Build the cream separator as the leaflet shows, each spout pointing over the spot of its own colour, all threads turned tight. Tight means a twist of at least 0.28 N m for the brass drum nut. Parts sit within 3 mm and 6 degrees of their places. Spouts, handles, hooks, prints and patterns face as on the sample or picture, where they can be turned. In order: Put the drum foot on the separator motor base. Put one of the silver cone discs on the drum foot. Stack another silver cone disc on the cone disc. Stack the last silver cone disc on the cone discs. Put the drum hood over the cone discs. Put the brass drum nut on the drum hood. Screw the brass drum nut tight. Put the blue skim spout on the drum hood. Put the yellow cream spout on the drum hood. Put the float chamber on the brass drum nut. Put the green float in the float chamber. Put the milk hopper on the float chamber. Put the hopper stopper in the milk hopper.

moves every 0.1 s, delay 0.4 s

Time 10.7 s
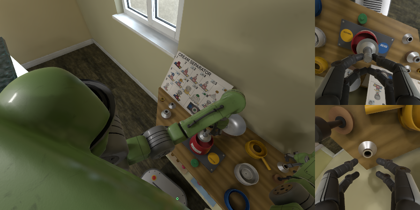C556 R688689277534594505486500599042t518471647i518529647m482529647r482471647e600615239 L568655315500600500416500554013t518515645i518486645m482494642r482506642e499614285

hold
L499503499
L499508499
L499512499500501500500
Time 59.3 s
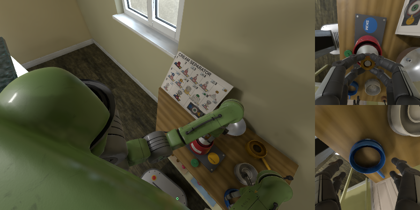C556 R601690238501597476600500506115t518434646i518565647m482565647r482435647e539637206 L567661310499600500577500564009t519512645i518488645m482488645r482513645e499620284

L499499500500559500500
L499499500500546500500t499490495i500517492m500517492r500483492
Lt499498498i500506497m500506497r500494497
Lt499508501i500493501m500493501r500507501
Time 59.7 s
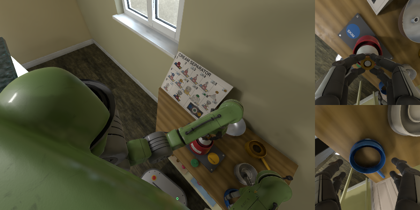C556 R601691238501597476600500506115t518434646i518565647m482565647r482435647e539638206 L567662310500600500599500486009t519512645i518488645m482488645r482513645e499622284

L499499499500498500500t499511502i500488502m500488502r500511502
L499499499500485500500t500511502i500487502m500487502r500511502
L499500500500464500500i500489501m500489501
L498500500500448500500t500502500i500496500m500496500r500503500
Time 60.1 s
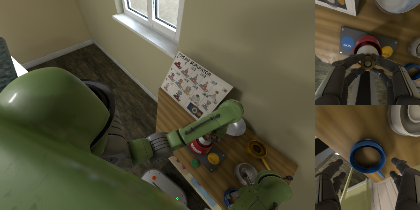C556 R601691237501597476600500506115t518434646i518565647m482565647r482435647e539638206 L567662310500600500579500439011t519514645i518487645m482487645r482514645e499624284

L498500499501442500500i500500499m500500499
L499500499501441500500t500499500i500502500m500502500r500499500
L499499499500441499500
L499499500500442499500
